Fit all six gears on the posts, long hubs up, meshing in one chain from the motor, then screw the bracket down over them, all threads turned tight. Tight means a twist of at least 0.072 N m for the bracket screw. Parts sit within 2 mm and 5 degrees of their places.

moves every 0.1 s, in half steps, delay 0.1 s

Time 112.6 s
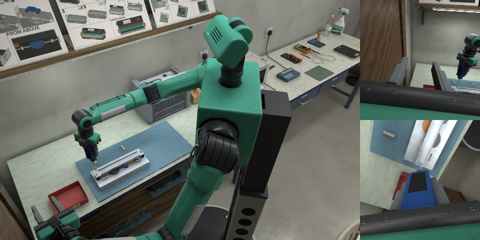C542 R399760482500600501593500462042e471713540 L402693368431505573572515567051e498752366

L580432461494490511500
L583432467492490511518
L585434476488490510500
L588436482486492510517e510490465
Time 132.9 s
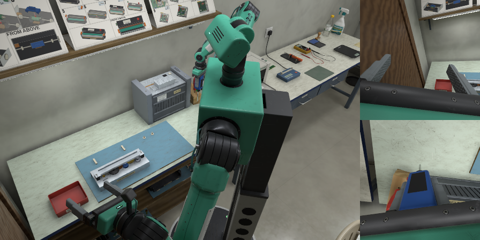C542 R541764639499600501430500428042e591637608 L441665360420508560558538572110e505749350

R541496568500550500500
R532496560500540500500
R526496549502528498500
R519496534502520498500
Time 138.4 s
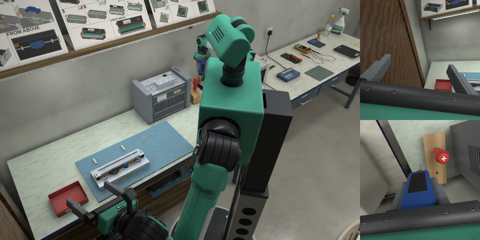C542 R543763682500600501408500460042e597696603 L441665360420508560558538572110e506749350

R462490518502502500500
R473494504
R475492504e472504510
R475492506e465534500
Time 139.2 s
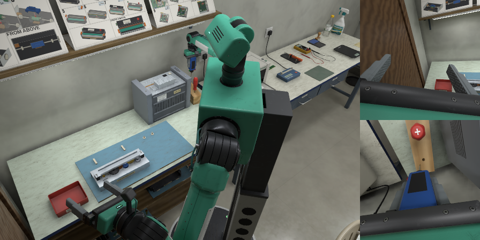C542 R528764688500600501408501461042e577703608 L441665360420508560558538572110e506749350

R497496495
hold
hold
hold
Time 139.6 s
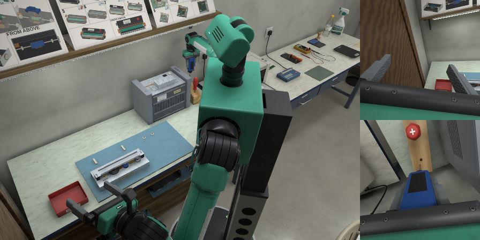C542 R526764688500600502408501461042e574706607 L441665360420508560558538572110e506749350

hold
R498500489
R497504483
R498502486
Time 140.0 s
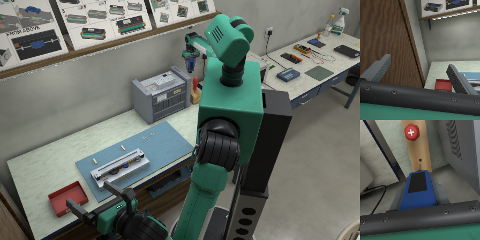C542 R526765687500600502408501461042e575706607 L441665360420508560558538572110e506749350

R501500494
R503512496
R503516496
R503508496
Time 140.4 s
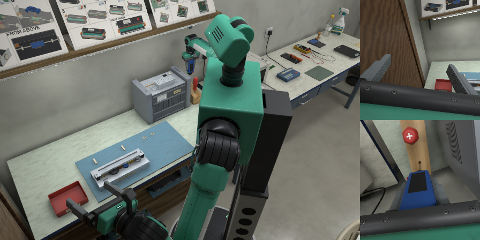C542 R526768685500600502408501461042e575707606 L441665360420508560558538572110e506749350

hold
hold
hold
hold
hold
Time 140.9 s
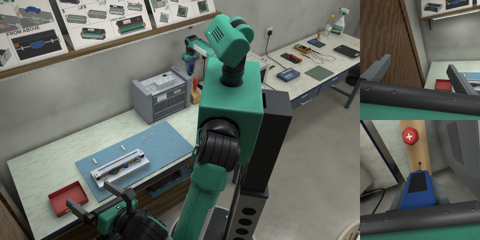C542 R526769685500600502408501461042e575708606 L441665360420508560558538572110e506749350

Re494508497
R503496496 L503502496
R501498496
R502498498 L503504496
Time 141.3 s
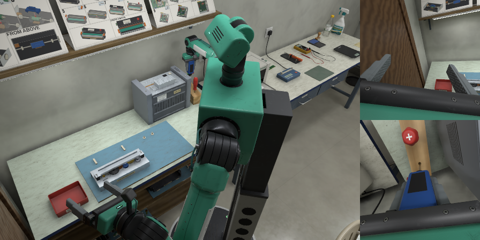C542 R526769685500600502408501461042e574709605 L441666360420508560558538572110e506749350

R502500498e500502502 L503504496e498506498
R502500498e500506502 L503504496e496506497
R501500496e500506502 L503504496e496506497
R501498496e498506502 L503506496e500506500
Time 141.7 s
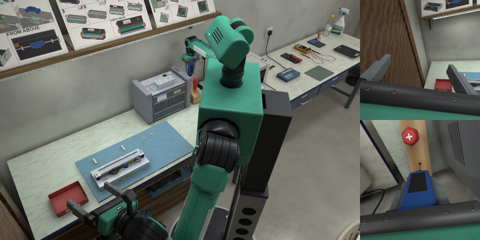C542 R526770685500600502408501461042e575710605 L441667360420508560558538572110e506750350

R503502496e498506502 L503508496e500508500
R500502498e498506502 L503508496e500508500
R502502498e498506502 L503508496e500508500
R502502498e498508500 L501508496e500508500
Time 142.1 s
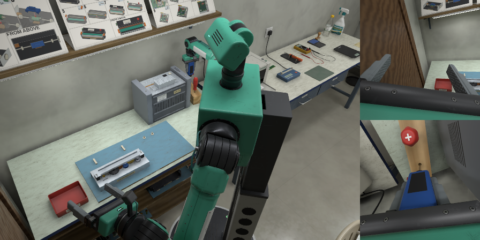C542 R526772685500600502408501461042e574712605 L441669360420508560558538572110e506752350

R503504496e498510500 L501508496e498508500
R501506496e500510502 L503510496e498510500
R500506498e500508502 L503510496e500510500
R502504498e498508502 L503510496e500510500
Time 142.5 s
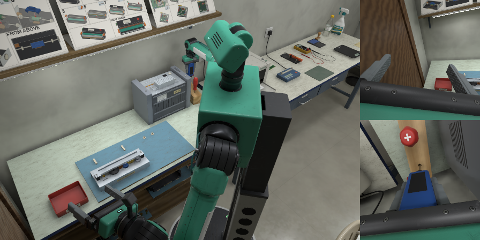C542 R526774685500600502408501461042e575714605 L441671360420508560558538572110e506753350

R502504498e498510500 L503510496e500510500
R501506496e500510500 L503510494e500510500
R501506496e500510500 L503510496e498510500
R502504498e498510502 L503510496e498510500
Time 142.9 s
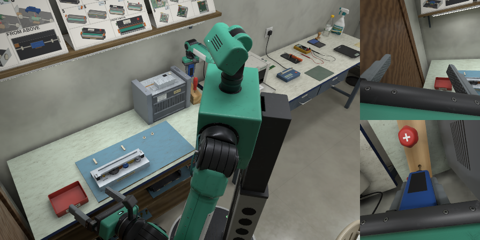C542 R526776685500600502408501461042e574716605 L441673360420508560558538572110e506756350

R502504498e498510502 L503510496e500510500
R501504496e498510500 L503510496e500510500
R501506496e500510500 L503510496e500510500
R502506498e500510502 L501510496e498510500
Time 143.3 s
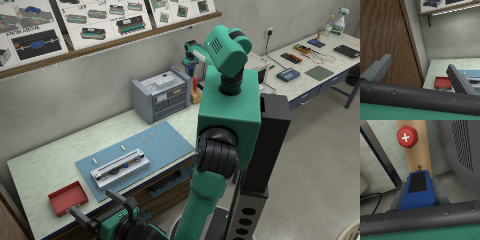C542 R526778685501600502408501461042e574718605 L441675360420508560558538572110e506758350

R502504498500500502500e498508502 L501508496e498510500
R500502498e498508500 L503508496e500508500
R501504496e498508500 L503508496e500508500
R501504496e500508500 L503510496e500510500
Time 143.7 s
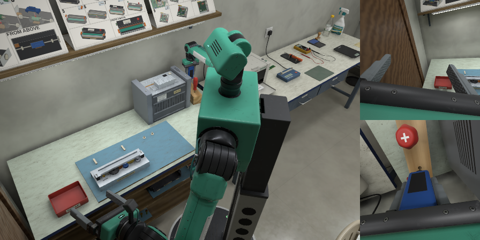C542 R526780685500600502408501461042e574721605 L441677360420508560558538572110e506760350

R501504496e500508500 L503508496e500508500
R500502498e498508502 L503506496e500508500
R500502498e498506502 L501506496e500506500
R500500498e498506500 L501506496e500506500
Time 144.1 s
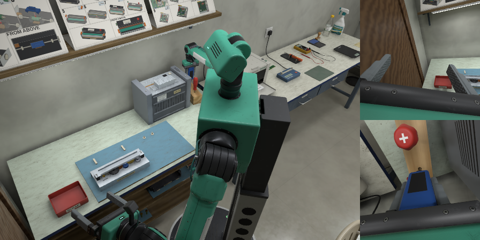C542 R526782685500600502408501461042e575722605 L441679360420508560558538572110e506762350

R501500496e500506500 L503506496e500506500
R501500496 Le500506500
L503504496
R500498498
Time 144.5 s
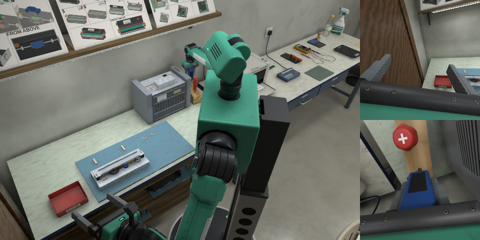C542 R526783685500600502408501461042e575723605 L441680360420508560558538572110e506763350

hold
L501502496
hold
hold
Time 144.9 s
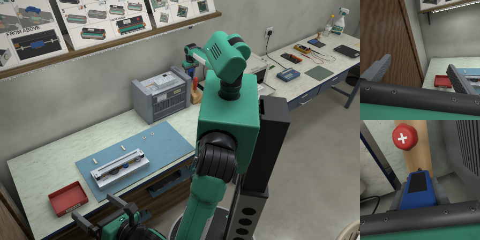C542 R526783685501600502408501461042e574723605 L441680360420508560558538572110e506763351

hold
R501498496500500502523
hold
hold
R502498498500500500500
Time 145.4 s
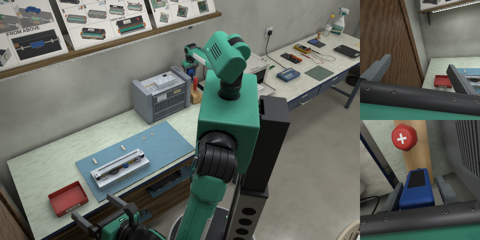C542 R525783685500600502408501461065e574723605 L441680360420508560558538572110e506763351

hold
hold
R502486498
R503468496
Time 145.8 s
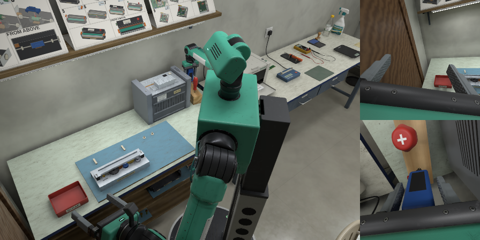C542 R526783685500600502408501461065e574723605 L441680360420508560558538572110e506763351

R501448496
R501436496e522460516
R501430496e529442521
R501428496e525436520
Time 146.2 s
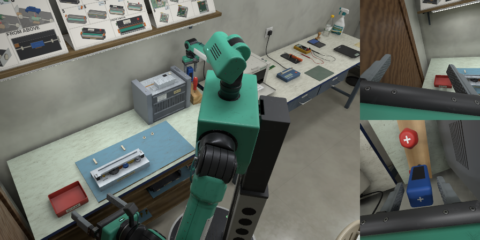C542 R526770685500600502408501461065e579715608 L441680360420508560558538572110e506763350

R500430488e526442513
R503434472e534458504
R507448448
R514472419
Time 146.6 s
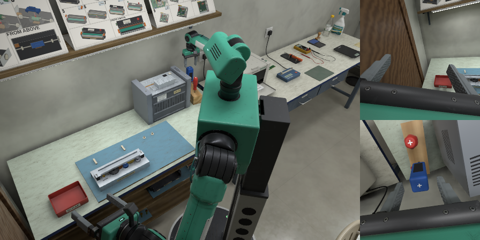C542 R526757680500600502408501461065e587708609 L441680360420508560558538572110e506763350

R518490404
R519498400e565522460
R517500414e562494470
R513502435e546488479
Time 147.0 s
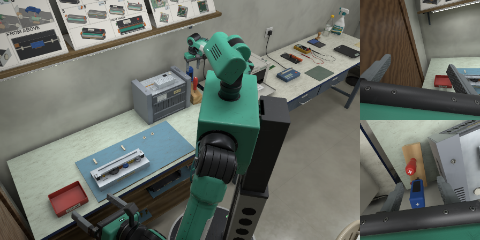C542 R530756663500600503408501461065e597713602 L441680360420508560558538572110e506763350

R507500459
R503500480
hold
hold
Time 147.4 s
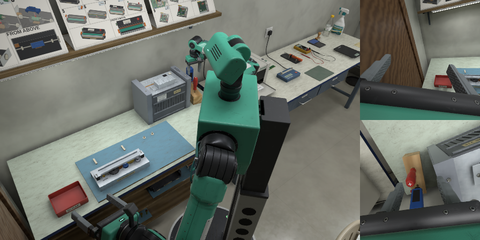C542 R531756656500600502408501461065e604712599 L441680360420508560558538572110e506763350

hold
hold
hold
hold
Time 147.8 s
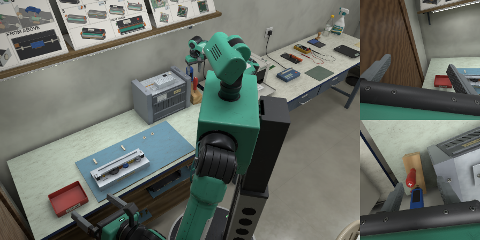C542 R531756656500600502408501461065e604712599 L441680360420508560558538572110e506763350

hold
hold
hold
hold
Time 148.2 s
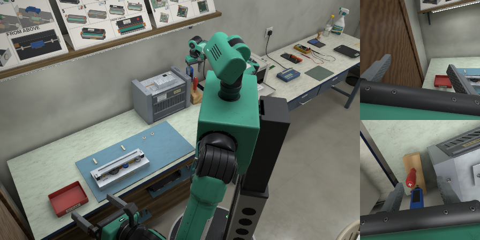C542 R531756656500600502408501461065e604712599 L441680360420508560558538572110e506763350

done
